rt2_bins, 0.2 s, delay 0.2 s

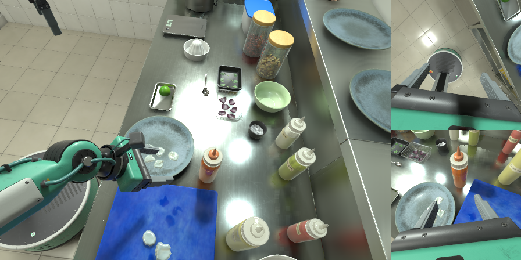R 524 -597 175, 67 -17 -72, -20 -98 5, 79. L 493 -91 304, 0 0 -100, 0 -100 0, 110. Camera 435 -794 672, 38 38 -84, 78 -62 7

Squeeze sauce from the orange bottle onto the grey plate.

0 138 120 121 125 107 124 72 128 128 128 128 128 128 0
